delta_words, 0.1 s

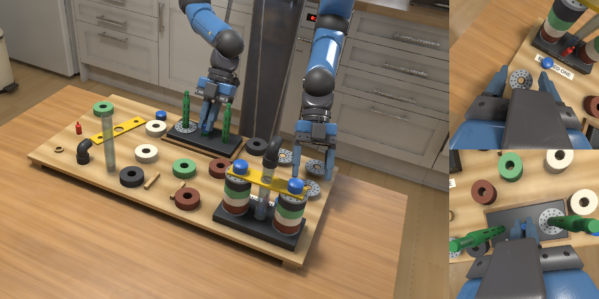R 5 655 967, -21 87 -45, -91 0 41, 12. L 261 647 783, -5 72 -70, -100 0 7, 67. Base. Camera 741, 5 60 80, 100 -8 0

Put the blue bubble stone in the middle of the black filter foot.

R right 1 tipaway 0 close 3 L down 9 B500500500
